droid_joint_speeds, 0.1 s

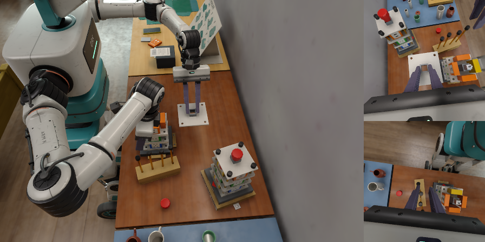R joints 112 70 -106 129 -68 94 60, 279 -268 240, -25 4 -97, 2 100 4, 30. L joints 87 7 -83 78 -86 71 -20, 477 -130 229, 0 -43 -90, -100 1 -1, 27. Torso joints 386. Base. Camera 391 -721 931, 5 61 -79, 100 -9 -1

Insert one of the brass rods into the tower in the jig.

[-0.14, 0.21, -0.13, -0.01, -0.18, 0.00, -0.23, 0.76, 0.15, 0.25, -0.04, 0.96, -0.07, -0.05, 0.77, 0.85, -0.007, 0.000, 0.000, 0.00]
